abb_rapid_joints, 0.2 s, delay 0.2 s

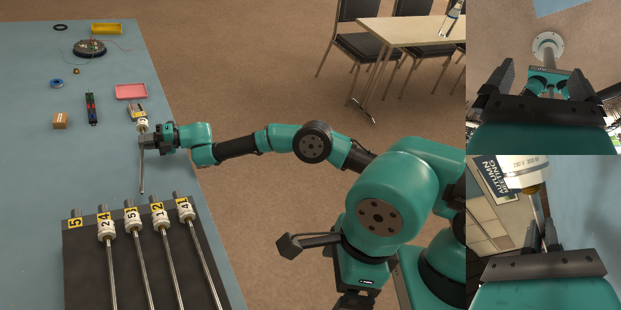R joints 18 73 46 -66 -32 -55, 985 -433 80, 96 26 -13, -12 -3 -99, 11. L joints -27 12 99 -18 79 32, 501 175 409, 0 0 -100, 0 -100 0, 94. Camera 688 477 896, 0 -75 -67, -99 -10 11
T_ROB_R: MoveAbsJ [18.0,72.8,45.9,-65.6,-32.5,-55.0], vmax, fine, tool0;
T_ROB_R: g_MoveTo 11.3;
T_ROB_L: MoveAbsJ [-27.3,12.1,99.4,-18.1,78.6,32.4], vmax, fine, tool0;
T_ROB_L: g_MoveTo 94.0;

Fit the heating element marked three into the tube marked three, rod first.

T_ROB_R: MoveAbsJ [15.5,75.6,40.7,-58.8,-28.1,-58.7], vmax, fine, tool0;
T_ROB_R: g_MoveTo 0.0;
